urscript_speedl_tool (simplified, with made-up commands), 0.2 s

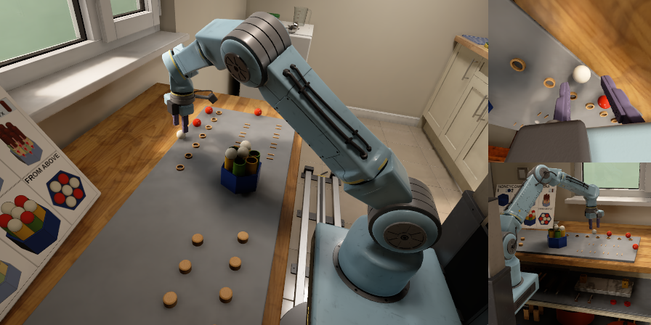R -148 434 759, 0 100 1, -65 0 76, 43. Base. Camera 495, 5 59 81, 100 -8 0

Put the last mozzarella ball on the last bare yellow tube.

speedl(in_tool([-0.002, 0.005, 0.068, 0.00, 0.00, 0.00]), a=5)
rq_move(101)
set_base([0.000, 0.000, 0.00])
